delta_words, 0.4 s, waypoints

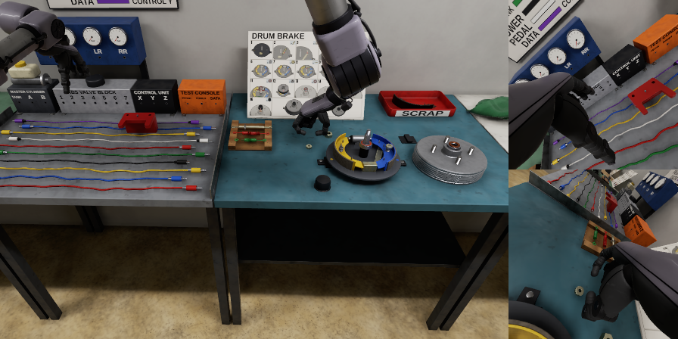R 171 588 905, 0 100 0, -96 0 27, 16, tips 16 24 108, 23 66 109, 5 44 74, -11 40 65, -27 38 59. L -526 414 937, 0 100 0, -3 0 -100, 96, tips 15 12 123, 26 -105 124, 5 -106 125, -16 -106 122, -40 -102 103. Base. Camera 635, -1 63 78, 100 1 0

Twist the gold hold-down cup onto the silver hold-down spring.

R down 48 near 1 cw 1 open 1t500500501i500502500m500500500r500500501l500500501 L right 0 B500500500
